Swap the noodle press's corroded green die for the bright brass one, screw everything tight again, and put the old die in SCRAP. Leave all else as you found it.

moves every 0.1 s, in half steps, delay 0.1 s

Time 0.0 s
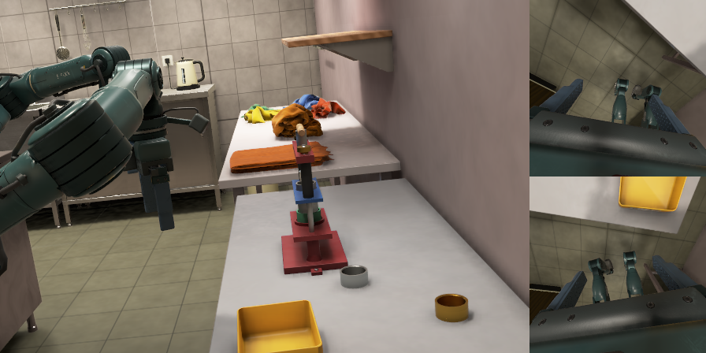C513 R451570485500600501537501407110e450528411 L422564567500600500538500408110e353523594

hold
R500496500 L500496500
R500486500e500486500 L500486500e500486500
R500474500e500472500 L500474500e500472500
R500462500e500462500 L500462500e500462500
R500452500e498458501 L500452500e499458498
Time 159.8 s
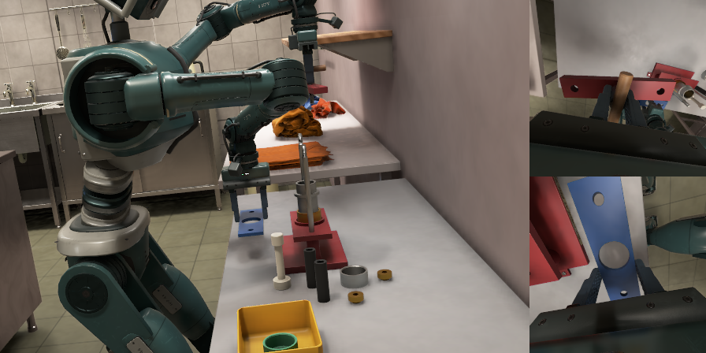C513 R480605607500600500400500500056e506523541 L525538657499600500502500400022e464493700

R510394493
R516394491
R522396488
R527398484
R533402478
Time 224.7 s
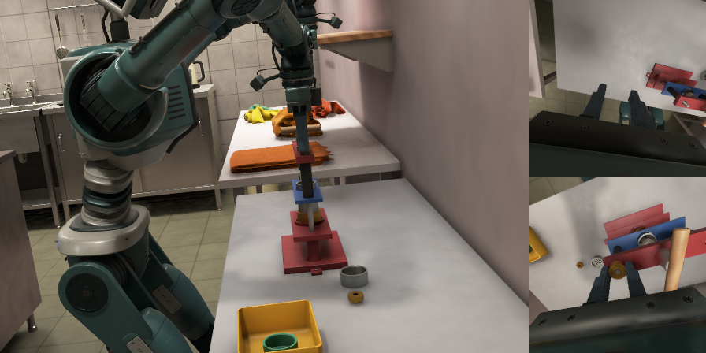C513 R513564564500600501527499596026e490482498 L525538657500600499502499400038e464493701

R503500495498612499500
R503500495498612499500
R503500495498612499500
R503500495498612501500
R503500495498612501500
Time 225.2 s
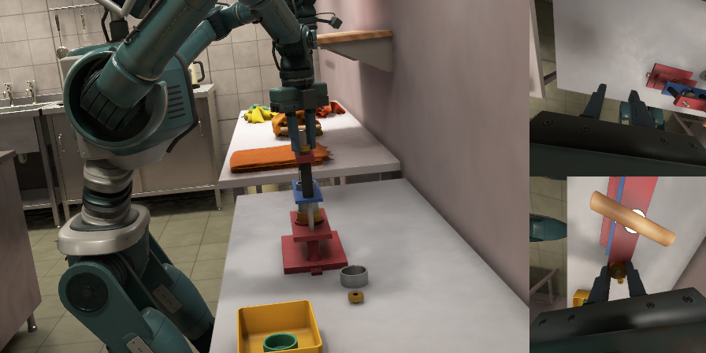C513 R513564564500600501597500526026e485473504 L525538658500600499502499400038e464493701

R503500495498588501500
R503500495498544501500
hold
R503500495498502501500
hold
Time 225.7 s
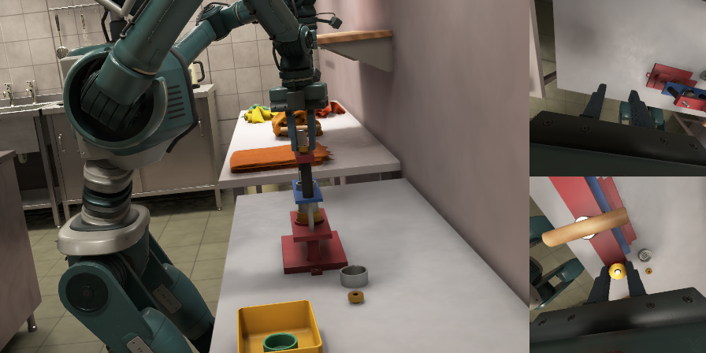C513 R513564564500600501597500476026e483470507 L525538658500600499502499400038e464493701

R503500495498500501510
hold
hold
hold
R498500501500476500500
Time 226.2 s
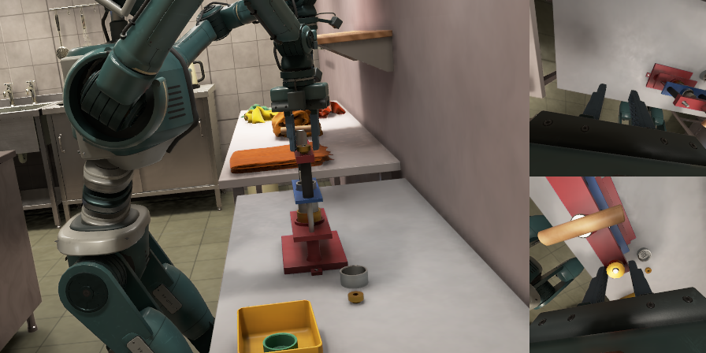C513 R514564564500600500597500476036e483470507 L525538657500600499502499400038e464493701

R498500501500432500500
R500500500500400500500
R500500500500390500500
R501500502500388500500e517530479
R500500500498388501500
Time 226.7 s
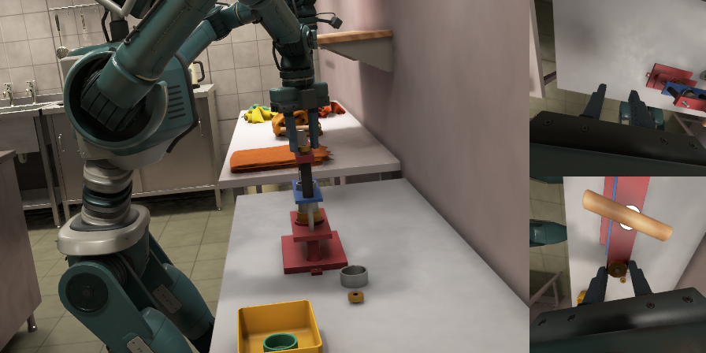C513 R514564564500600501582499557036e487477501 L525538657500600499502499400038e464493701

R500500500498390501500
R500502500501390502500
R500502500501390502500
R500500500500388500500e511524487
R501500502500388500500
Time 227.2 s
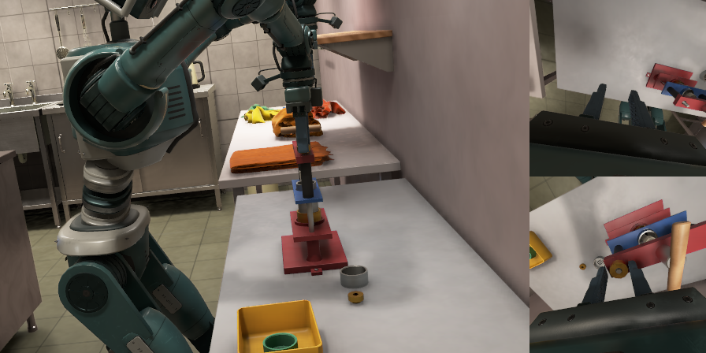C513 R514564564500600500492500600036e491485496 L525538657500600499502499400038e464493701

R501500502500390500500
R500500500501390502500
R500500500501388502500e507522490
R500500500500388500500
R500500500500390500500
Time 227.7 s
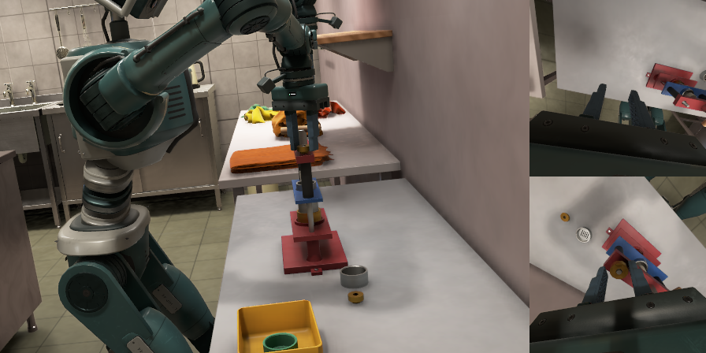C513 R514564564500600500410500544036e494492494 L525538657500600499502499400038e464493701

R498500501501390502500
R500500500501388502500e507520494
R500500500500388500500
R500500500500390500500
R500500500500390500500e505518496
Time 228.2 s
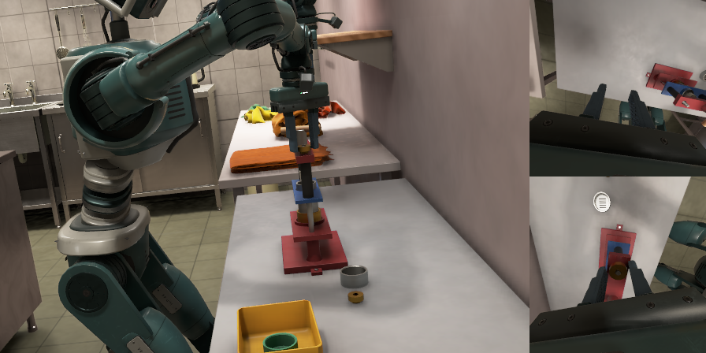C513 R514564564500600500411500454036e496497492 L525538657500600499502499400038e464493701

R500500500500388500500
R500500500500388500500
R500502500501390502500e504514499
R500500500501390502500
R501500502500388500500
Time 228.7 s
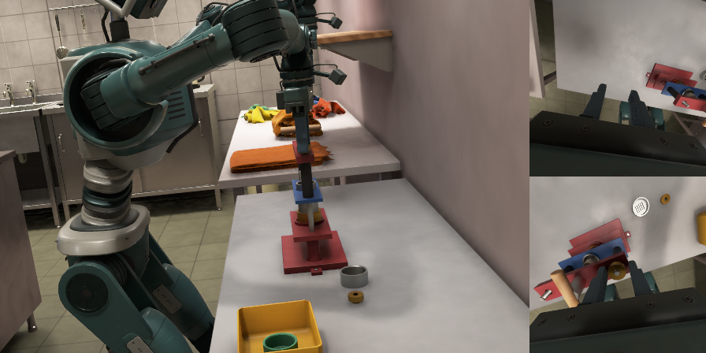C513 R514564564500600501505501400036e497503491 L525538657500600499502499400038e464493701

R500500500500388500500
R500500500500388500500
R500500500498414501500e502504501
R500500500498458501500
hold
